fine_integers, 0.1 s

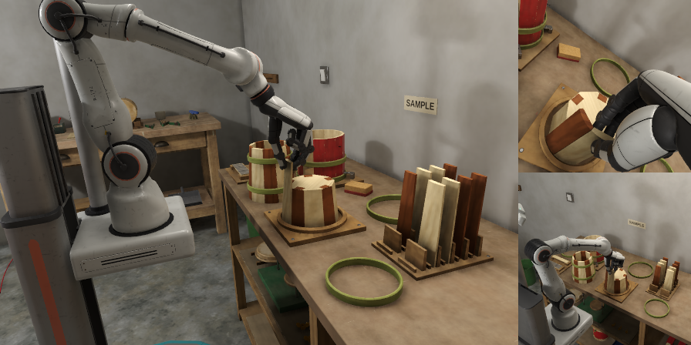R 477 -44 200, -8 2 -100, 100 -6 -8, 6, tips 21 52 177, 33 79 178, 10 80 177, -15 61 80, -31 60 73. Base. Camera 126 -1004 494, 25 92 -30, 96 -29 -8
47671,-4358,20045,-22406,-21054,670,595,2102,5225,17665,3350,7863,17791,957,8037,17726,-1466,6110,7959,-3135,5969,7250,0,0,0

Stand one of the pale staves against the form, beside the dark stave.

47684,-4376,19916,-22398,-21049,682,0,2103,5528,17564,3350,7665,17691,957,7939,17626,-1500,6159,7921,-3072,5960,7251,5,4,0
